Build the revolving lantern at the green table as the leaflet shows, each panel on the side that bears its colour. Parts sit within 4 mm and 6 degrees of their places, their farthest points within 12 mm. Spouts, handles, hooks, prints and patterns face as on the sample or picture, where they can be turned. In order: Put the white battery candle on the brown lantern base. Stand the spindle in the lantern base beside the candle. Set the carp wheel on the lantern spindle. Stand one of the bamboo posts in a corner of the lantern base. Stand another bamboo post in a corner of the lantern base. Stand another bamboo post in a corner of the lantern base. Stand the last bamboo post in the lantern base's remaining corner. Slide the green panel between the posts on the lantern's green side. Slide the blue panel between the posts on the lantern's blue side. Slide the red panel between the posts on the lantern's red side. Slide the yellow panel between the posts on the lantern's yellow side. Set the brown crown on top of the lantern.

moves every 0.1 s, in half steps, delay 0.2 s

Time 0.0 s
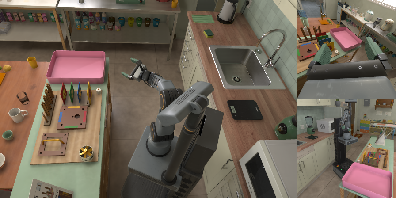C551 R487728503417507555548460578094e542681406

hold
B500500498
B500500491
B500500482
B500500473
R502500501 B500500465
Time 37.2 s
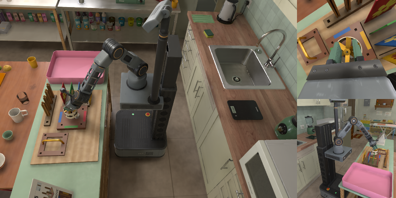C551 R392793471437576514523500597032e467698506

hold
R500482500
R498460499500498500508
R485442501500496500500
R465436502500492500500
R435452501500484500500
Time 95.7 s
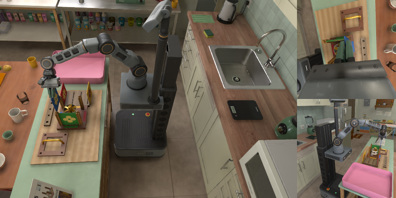C551 R380757461506580441401500490003e454701520

hold
R500520500
R500542500
R500562500
R499572502
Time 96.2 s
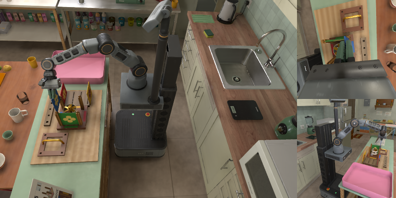C551 R380760461506580441401500490004e453701520

R499578502
R499576502
R500572500
R500562500
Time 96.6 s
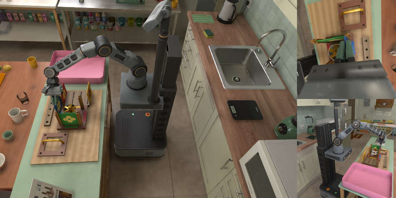C551 R380778461506580441401500490004e449706519

R500546500
R502530501
R500514500
R500504500
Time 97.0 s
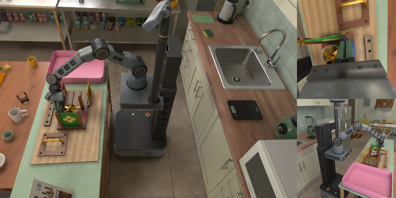C551 R380789461506580441401500490004e446710517

hold
hold
R500502500500500500514
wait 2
R500500500
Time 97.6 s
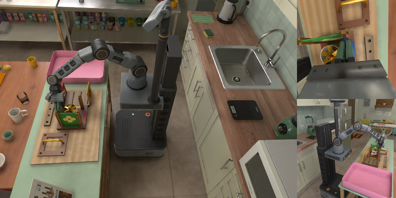C551 R380789461506580440401500490006e446710517

hold
hold
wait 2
R500478500
R499454502500500500510
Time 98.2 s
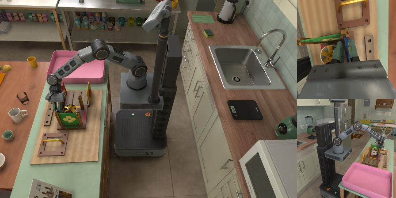C551 R380789461506580440401500490018e446710517

R498430510
R496422526
R490446560
R486482593
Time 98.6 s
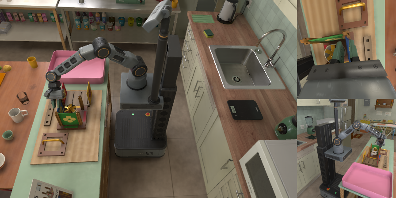C551 R380778462506580440401500490024e450705520

R483506607499500497500
R485514608500500496500
R485522608
R485528601
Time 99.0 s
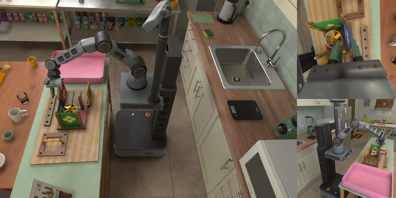C551 R377774482507580440400501490028e449703530

R490542571
R494554538
R496544516
R499524504
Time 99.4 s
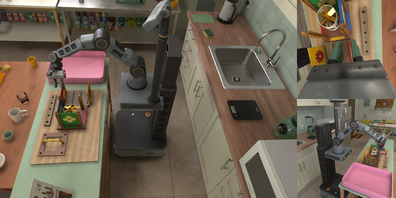C551 R375780500508580440401502490028e446705535

R500510500
hold
hold
hold
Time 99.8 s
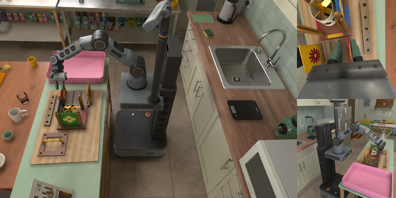C551 R374787502508580440401502490028e444707536

R500500500
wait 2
R502516501
R502534501500500500486
R500538500
R500532500
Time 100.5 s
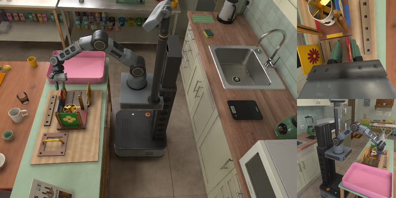C551 R374790502508580440401502490028e443709536

R500518500
hold
hold
R500498500500500500486
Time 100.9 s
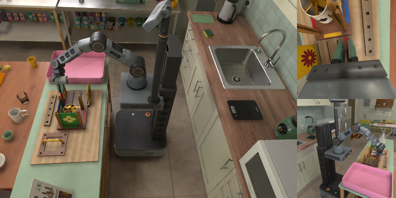C551 R374795502508580440401502490014e441711536

R500500500
R500500500
hold
hold
